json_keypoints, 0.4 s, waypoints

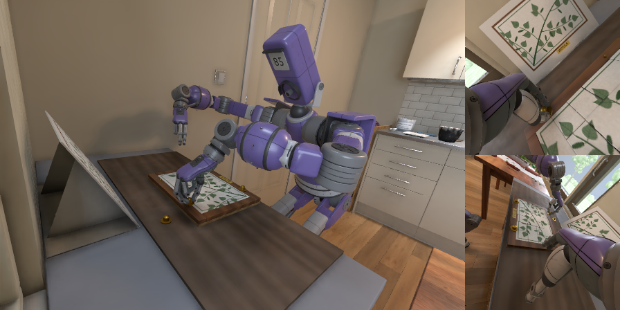R 481 -333 130, 0 0 -100, 36 93 0, 96, tips 15 -11 123, 24 105 124, 6 105 125, -10 40 66. L 603 62 58, -2 -1 -100, -100 9 2, 8, tips 15 -34 124, 25 -57 126, 6 -57 124, -10 -43 56. Base. Camera 838 597 383, -54 -79 -30, -84 54 11
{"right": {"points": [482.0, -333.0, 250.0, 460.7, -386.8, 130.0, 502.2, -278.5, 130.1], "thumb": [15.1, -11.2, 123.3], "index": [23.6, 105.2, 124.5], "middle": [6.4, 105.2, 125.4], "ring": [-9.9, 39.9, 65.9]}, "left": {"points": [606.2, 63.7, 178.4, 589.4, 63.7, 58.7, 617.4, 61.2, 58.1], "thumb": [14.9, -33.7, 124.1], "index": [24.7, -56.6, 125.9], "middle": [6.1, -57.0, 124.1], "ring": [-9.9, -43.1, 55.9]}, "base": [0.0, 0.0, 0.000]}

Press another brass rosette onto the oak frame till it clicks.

{"right": {"points": [482.0, -332.9, 250.1, 460.7, -386.8, 130.0, 502.2, -278.5, 130.1], "thumb": [15.1, -11.3, 123.6], "index": [23.5, 105.4, 124.8], "ring": [-9.9, 39.9, 66.0]}, "left": {"points": [605.5, 65.6, 165.3, 592.8, 64.5, 45.6, 612.7, 62.8, 45.1], "thumb": [16.9, -46.1, 120.6], "index": [21.9, -45.5, 121.7], "middle": [5.9, -52.9, 122.4], "ring": [-9.9, -43.2, 55.9]}, "base": [0.1, 0.0, 0.000]}
